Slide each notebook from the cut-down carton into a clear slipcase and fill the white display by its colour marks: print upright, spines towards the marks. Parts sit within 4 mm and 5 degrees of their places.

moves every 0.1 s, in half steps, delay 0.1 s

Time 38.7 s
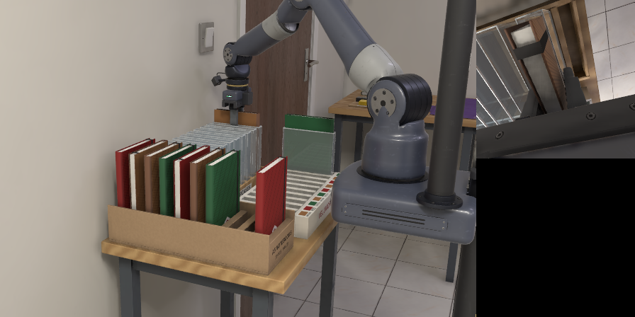C517 R501605683500600500542500591023e546501628

R502488499500500500497
R502472499
R502442499
R503416497
R519416489
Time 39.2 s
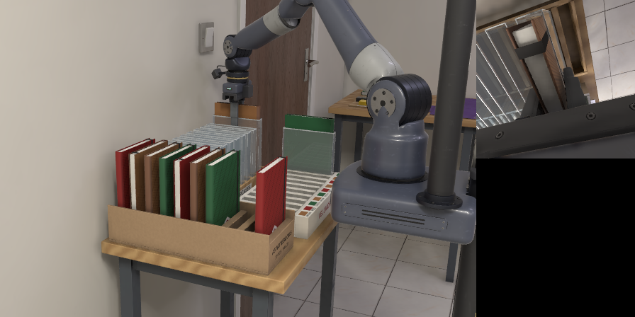C517 R501598683501600500542500591023e547499626

R543438478
R574468464
R598488453
R610496446
R613500443
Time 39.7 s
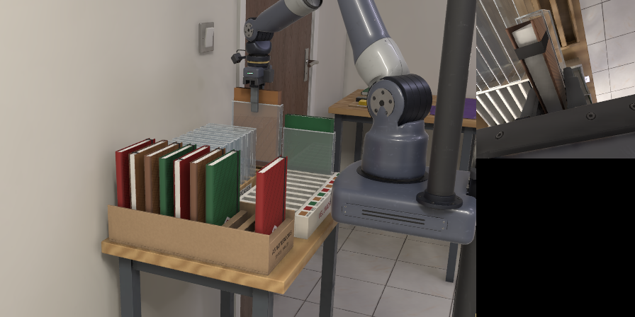C517 R519587674500600500542500591023e559485617

R617500442500500500500
R613500443
R595500452
R570498465
R544498480
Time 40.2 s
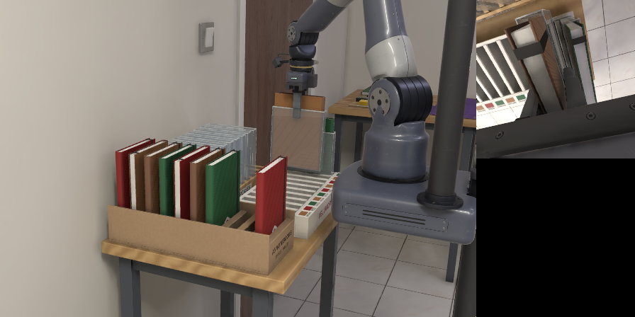C517 R547588660499600500542500591023e575475603

hold
hold
hold
hold
hold
hold
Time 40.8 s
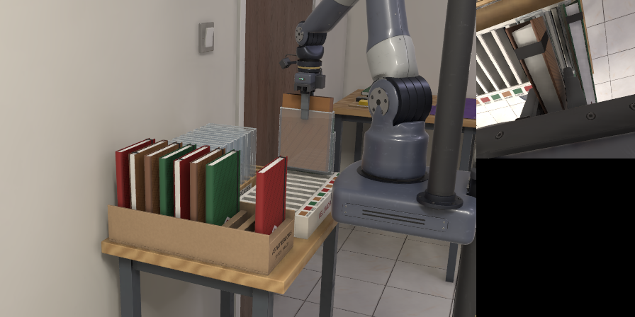C517 R550588658500600500542500591023e578473601

R501498502
hold
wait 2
R499508498
R501520497
R501520497
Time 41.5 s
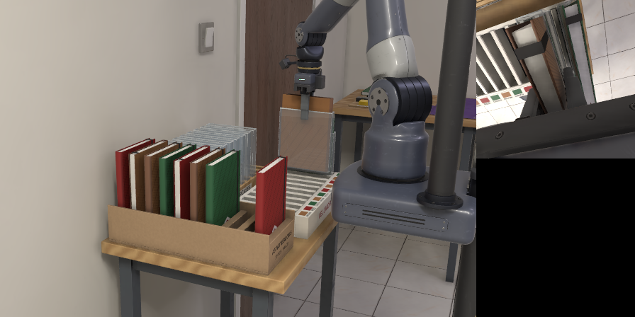C517 R550589658500600500542500591023e577474602

R502518499
R500524500
R500536500
R500544500
R500546500
